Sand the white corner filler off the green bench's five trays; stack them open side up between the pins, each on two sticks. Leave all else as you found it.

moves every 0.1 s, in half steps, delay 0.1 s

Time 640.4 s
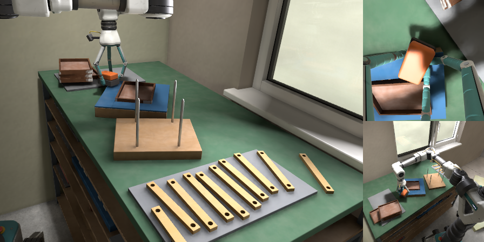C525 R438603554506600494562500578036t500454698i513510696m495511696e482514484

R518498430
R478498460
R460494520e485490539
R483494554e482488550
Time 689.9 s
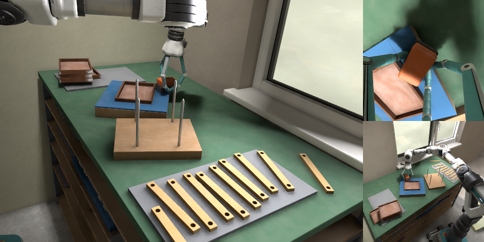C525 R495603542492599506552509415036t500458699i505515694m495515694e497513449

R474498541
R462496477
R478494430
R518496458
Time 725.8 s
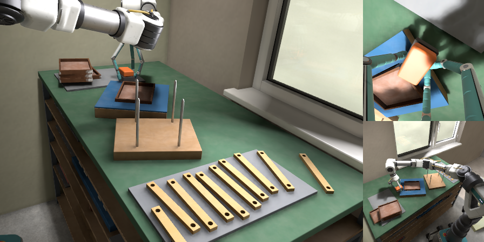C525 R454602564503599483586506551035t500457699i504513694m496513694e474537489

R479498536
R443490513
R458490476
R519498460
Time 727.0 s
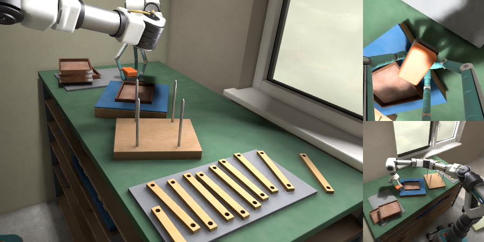C525 R458602564502599483586507551035t500457699i505513694m496513694e475537489

R483498534
R453490514
R462490479
R513496465
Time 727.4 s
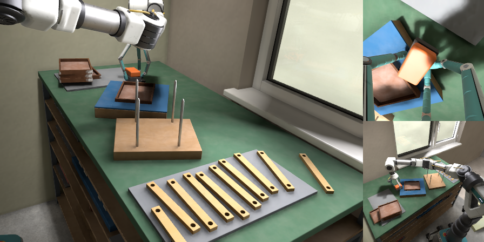C525 R459602568502599483586507551035t500457699i505513694m496513694e473537491

R552502475
R545504508504504504500
R515502533509510505500
R485494552515514507500
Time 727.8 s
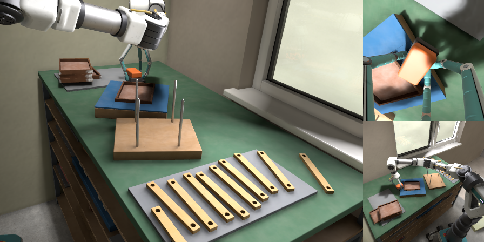C525 R463603565502599484586507551035t500457699i505513694m496513694e476537488

R469490557517514507500
R476492540512510505500
hold
R494494505
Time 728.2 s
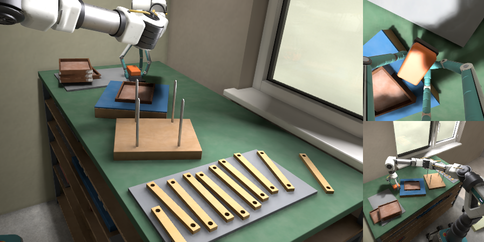C525 R460602574497600491589507545035t500457699i505513694m496513694e473537491

hold
hold
R498496498
R487496489496494496500
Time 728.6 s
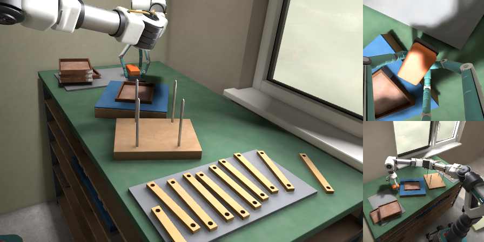C525 R459602575496600493590506544035t500457699i505513694m496513694e473537491

R468496475485484491500
R454494454479478488500
R458494434479480490500
R494496434485486493500
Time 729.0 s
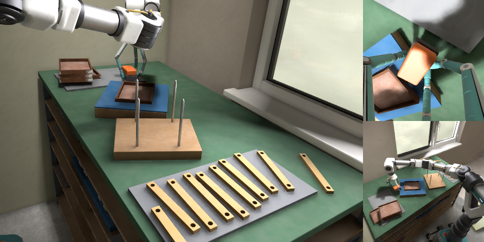C525 R455602570502599485586506551035t500457699i505513694m496513694e471537493

R552504455
R556502495
R507500530
R458492526
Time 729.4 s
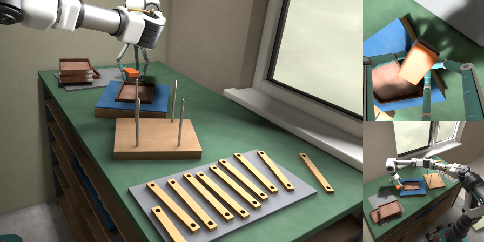C525 R460603564504598480584507554035t500457699i505513694m496513694e474537490

R443490493
R487494465
R551500465
R556502497
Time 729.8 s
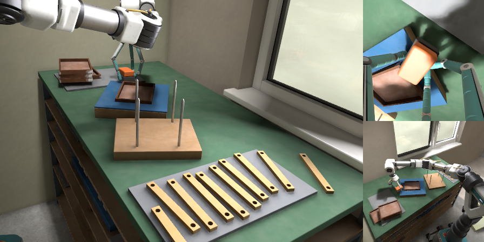C525 R455602564505598481584507554035t500457699i505514694m496513694e472537492

R507500530i493478493m508477492e469506533
R458494526
R441490491
R485494463e522494478
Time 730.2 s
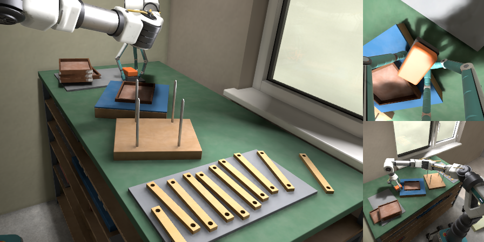C525 R456602568504598480584507554035t500456699i505513694m496513694e471537493

R549500463e535482467
R556500497
R507500532
R458494526
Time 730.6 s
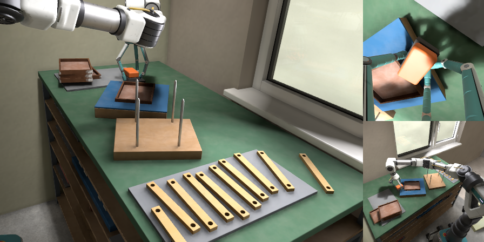C525 R460603564504598480584507554035t500456699i505513694m496513694e474536490

R443490493
R487494463
R551500463
R558502497
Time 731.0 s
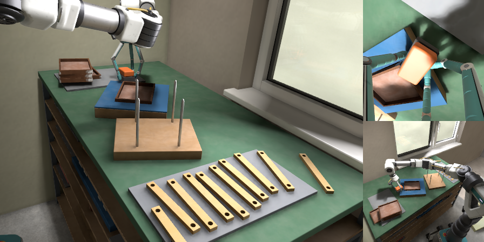C525 R455602564505598481584507554035t500457699i506513694m497513694e472536492

R507500532
R456494526
R441490491
R485494463500498498500
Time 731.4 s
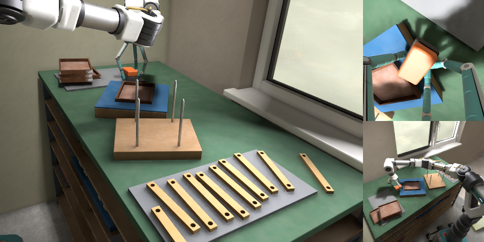C525 R456602568504598480584507554035t500456699i506513694m497513694e471536493

R551500465
R558502497i492478493m507477493
R507500532
R458494526
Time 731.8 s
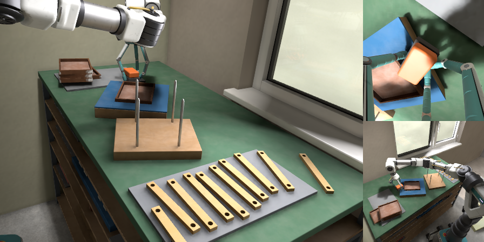C525 R460603564505598480584507554035t500456699i505513694m496513694e474535490

R441488493
R485494463
R549500463
R564502494
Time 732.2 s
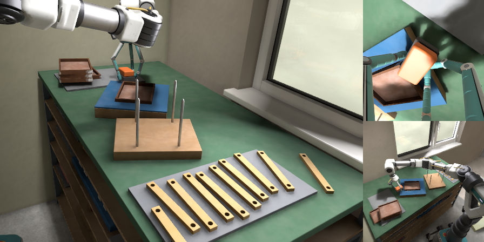C525 R454602564505598481583506555035t500457699i506513694m497513694e472536492

R526500524
R484494524
R464490499
R488494473
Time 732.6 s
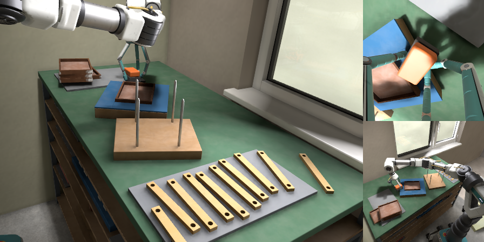C525 R459602567504598480583507555035t500456699i505513694m496513694e472535492

R527500467
R533502489
R504498524
R476494524
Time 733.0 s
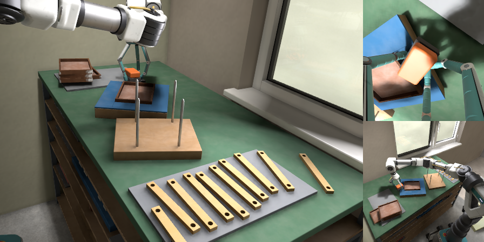C525 R461603564505598480584507555035t500456699i505513694m496513694e475535490

R464488499
R488494475
R527500467
R531502491
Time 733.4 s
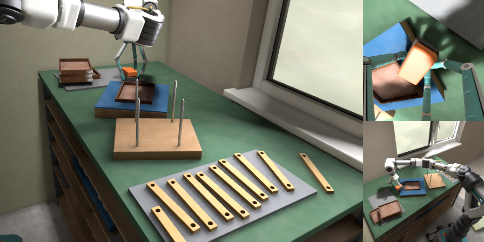C525 R458602564505598480583507555035t500456699i505513694m496513694e473535492

R504498524
R476494524
R466490499
R488494473
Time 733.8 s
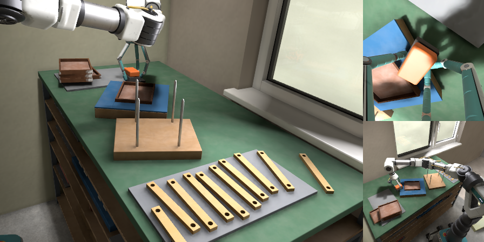C525 R458602567505598480583507555035t500456699i505513694m496513694e472535492

R527500467
R531502491
R504498524
R476494524
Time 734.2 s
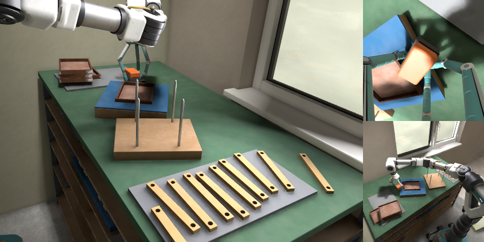C525 R461603564505598480584507555035t500456699i505513694m496513694e475535490

R464490499
R488494473i492477493m506477494
R527500467
R533502489
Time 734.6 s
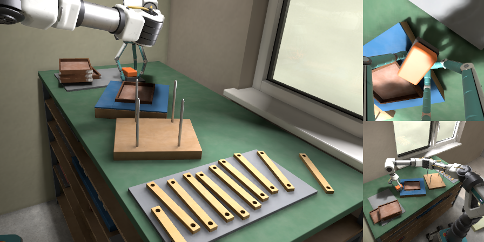C525 R458602564505598480583507555035t500456699i505513694m496513694e473535492

R504498522
R476494522
R464490501e487512511
R486494477
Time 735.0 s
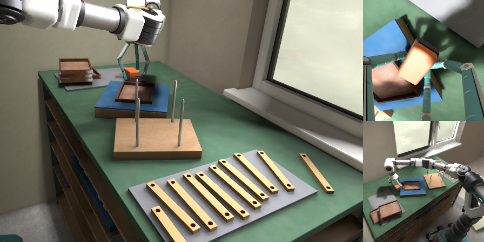C525 R458602567505598480583507555035t500456699i505513694m496513694e472535492

R519500468
R530502499506506503500
R515498551515518509500
R498494572519522510500
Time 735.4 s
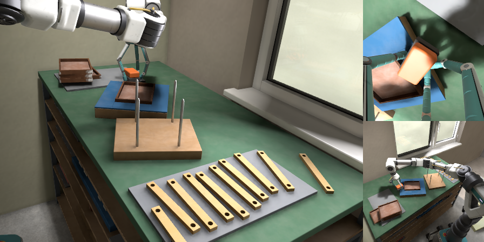C525 R460603565504598482584507553035t500456699i505513694m496513694e474536490

R489490559
R493494529508508503500
hold
hold
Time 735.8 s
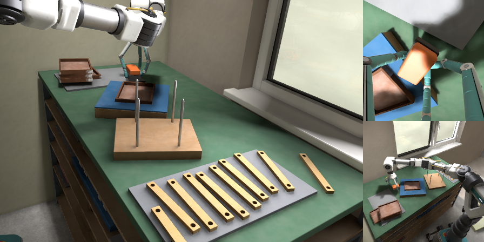C525 R459602574498599489588507546035t500456699i505513694m496513694e471536493

hold
R476496480491488495500
R458494462481478490500
R452494438479476488500
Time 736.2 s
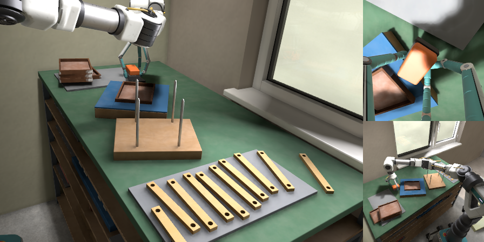C525 R458602573500599487587507549035t500456699i505513694m496513694e471536493

R469494428485484491500
R523500444491492495500
R564504474
R536500517
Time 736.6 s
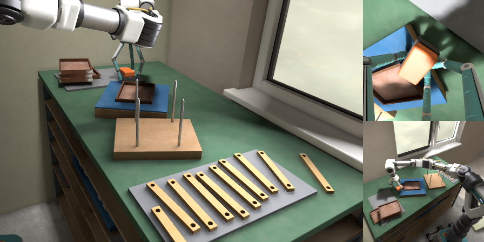C525 R456602564506598480583506556035t500457699i505513694m496513694e473536491

R479496536
R445490511
R455492474
R519498460
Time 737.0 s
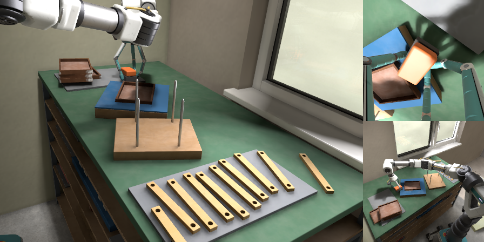C525 R455602567506597478583507556035t500456699i505513694m496513694e470536495

R564500478
R536500517
R479496536i493476493m506478494
R445490511
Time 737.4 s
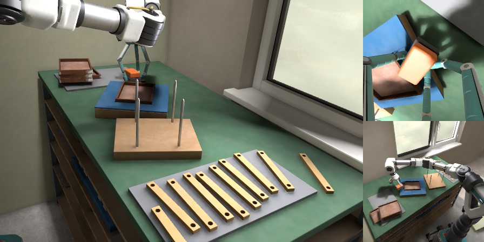C525 R460603565506597479583507556035t500456699i505513694m496513694e473535491

R455492474
R519498460
R566502476
R549500512
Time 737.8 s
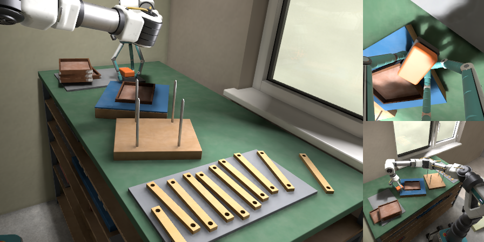C525 R456602563507598479583506556035t500456699i505513694m496513694e472536492

R504498528
R471490513
R471492485
R505498467
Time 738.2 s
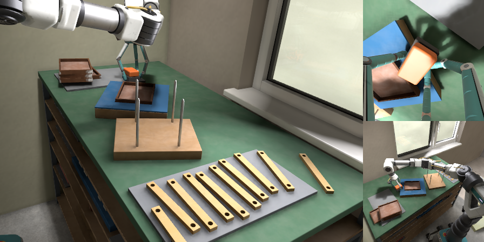C525 R458602566506597478583507556035t500456699i505513694m496513694e471535494

R536502475
R521500508
R490496527
R469492513
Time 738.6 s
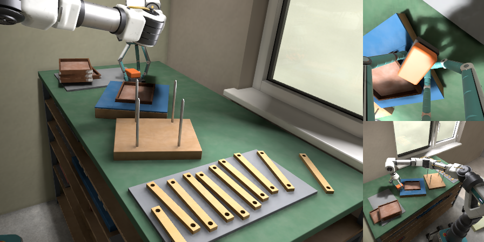C525 R461603564506597479583507556035t500456699i505513694m496513694e474535491

R473490486
R507498469
R538502475502502502500
R535502505509508505500e509506487
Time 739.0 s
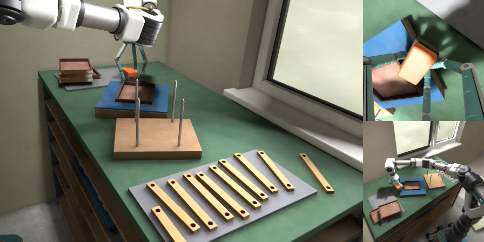C525 R459602564507598479583506556035t500456699i506513694m496513694e473535492

R515500531515516509500
R493494551521522512500
R483490558523524512500
R486492543517518509500
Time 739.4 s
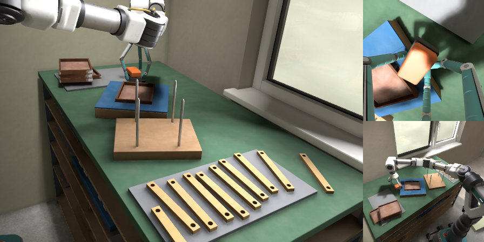C525 R461603569500599487587507549035t500456699i505513694m496513694e474536490

hold
hold
hold
hold
